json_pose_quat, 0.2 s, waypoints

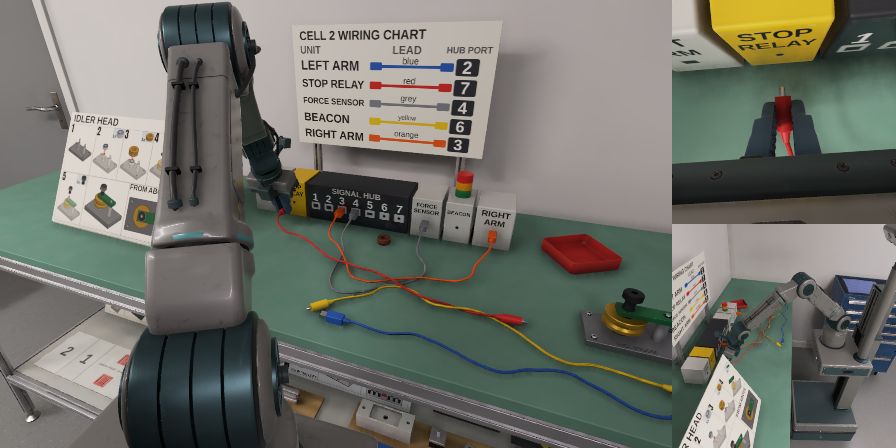R 687 241 46, 43 -2 -90, -6 -100 -1, 13. Base. Camera -127 -187 468, 84 30 -46, 32 -95 -2
{"arm": {"position": [0.687, 0.241, 0.046], "rotation": [0.003, 0.975, -0.030, 0.220], "gripper": 0.013}, "base": [0.000, 0.000, 0.000]}

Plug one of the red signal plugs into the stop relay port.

{"arm": {"position": [0.691, 0.242, 0.046], "rotation": [0.004, 0.974, -0.034, 0.224], "gripper": 0.000}}
